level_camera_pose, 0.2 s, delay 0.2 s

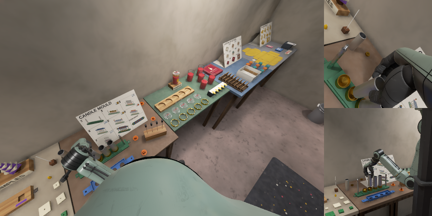R -432 709 230, 9 98 15, -79 -3 61, 29, tips 20 32 148, 32 80 150, 8 81 150, -13 52 68. Base. Camera 874, 0 78 63, 100 0 0
R392677307509598515421497561029t500500500i500500500m500500500r500500500 B500500500

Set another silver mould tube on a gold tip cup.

R392680307509598515420499560015t502518495i499491498m500491497
